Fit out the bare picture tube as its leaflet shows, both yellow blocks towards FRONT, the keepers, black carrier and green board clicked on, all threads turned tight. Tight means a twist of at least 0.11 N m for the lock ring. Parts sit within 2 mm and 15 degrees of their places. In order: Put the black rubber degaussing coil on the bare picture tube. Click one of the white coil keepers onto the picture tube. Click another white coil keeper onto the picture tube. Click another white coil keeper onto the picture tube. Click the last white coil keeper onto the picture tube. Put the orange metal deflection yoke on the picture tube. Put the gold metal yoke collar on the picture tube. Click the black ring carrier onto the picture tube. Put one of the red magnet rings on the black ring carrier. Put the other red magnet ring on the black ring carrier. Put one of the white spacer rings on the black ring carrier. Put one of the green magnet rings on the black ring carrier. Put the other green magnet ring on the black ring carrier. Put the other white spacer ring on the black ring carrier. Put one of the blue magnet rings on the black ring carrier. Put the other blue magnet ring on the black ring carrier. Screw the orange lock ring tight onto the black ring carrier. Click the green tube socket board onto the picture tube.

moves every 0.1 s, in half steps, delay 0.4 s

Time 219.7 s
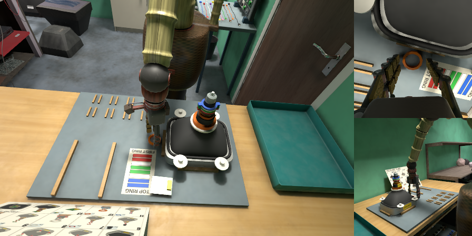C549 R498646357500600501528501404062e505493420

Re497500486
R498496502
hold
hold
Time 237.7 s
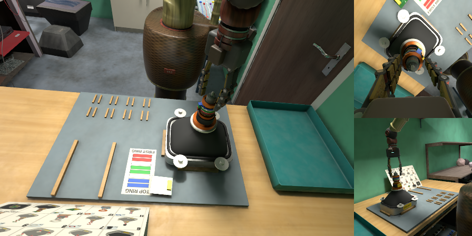C549 R539586354500600500419500559058e525464444

R498498502500394500500
R498498502500394500500
R498496502500394498500
R498496502500394498500
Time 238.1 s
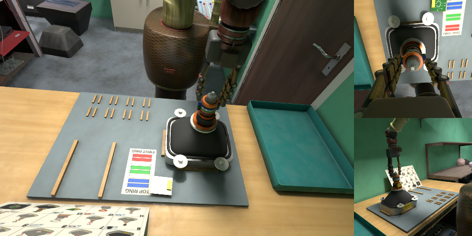C549 R539586354500600500401500485058e525464444

R498496502500394498500
R498496502498400500500
R498496502498436500500
hold
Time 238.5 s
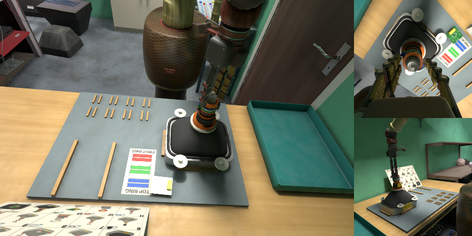C549 R539586354500600500440500420058e525464444

hold
R498496502500500500481
hold
hold
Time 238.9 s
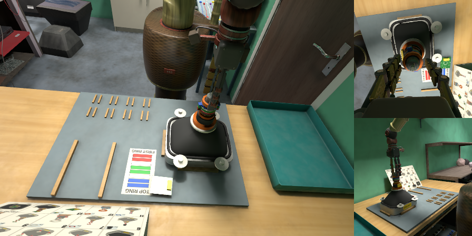C549 R539586354500600500494500400058e525464444

hold
hold
hold
hold
R498498502500500500492
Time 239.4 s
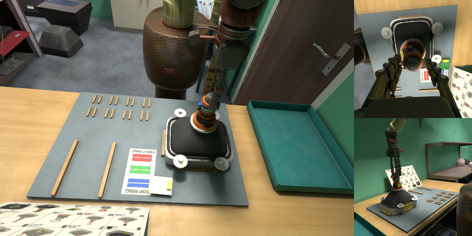C549 R539586354500600500494500400051e525464444

hold
hold
hold
hold
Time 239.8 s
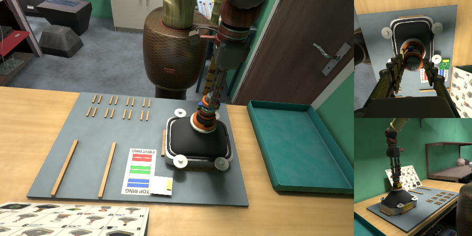C549 R539586354500600500494500400046e525464444

hold
R498498502500544500500
R498498502500588500500
R498498502500606500500
R498498502500606500500
R498498502498606500500
R498498502498606500500
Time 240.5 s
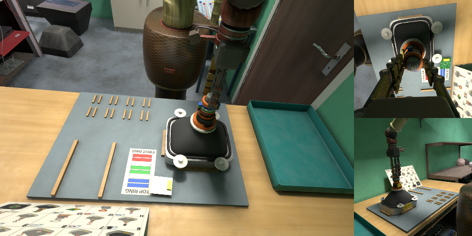C549 R539586354500600500473500404046e525464444

R498498504500606502500
R496498504500606502500
R496498504500606500500
R496498504500606500500
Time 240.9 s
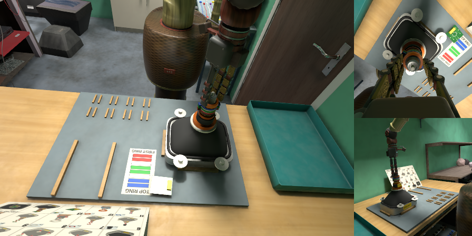C549 R539586354500600500413500451046e525464444

R496498504500606500500
R498498504500606502500
R498498504500606502500
R498498504500606500500
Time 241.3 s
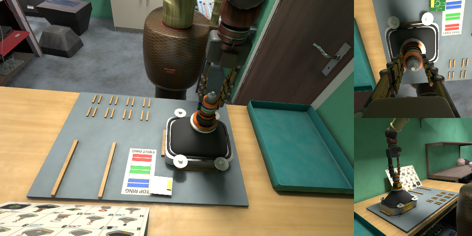C549 R539586354500600500403500526046e525464444

R498498504500608500500
R498498504500608500500
R498498504500606500504
R498498504500606500500
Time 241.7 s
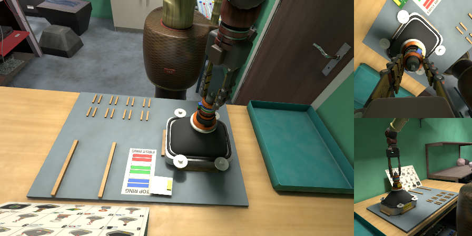C549 R540586354500600500450500586045e525464444

R498498504502606502500
R498498504502606502500
R498498504500606500500
R498498504500600500512
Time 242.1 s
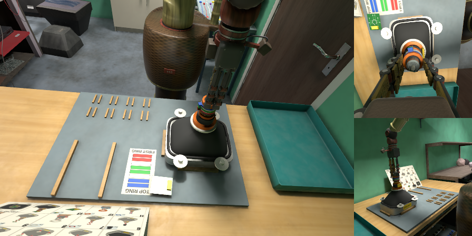C549 R540586354500600499526500597045e525464444

R498498504500562500500
R500496500500524500500
Re505494486
hold
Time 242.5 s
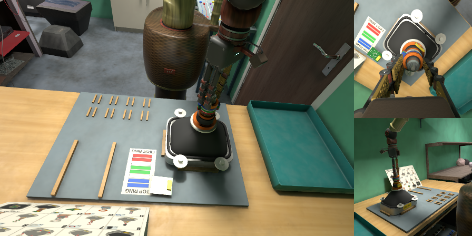C549 R539586354500600500586500551047e525464444

hold
hold
hold
R498496504500456500500
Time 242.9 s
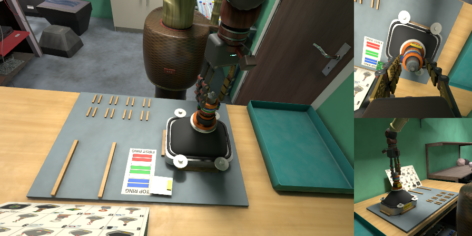C549 R540586354500600500594500533057e525463443

R498496504500412500500
R498496504500394498500
R496496502500394498500
R496498502500392498500
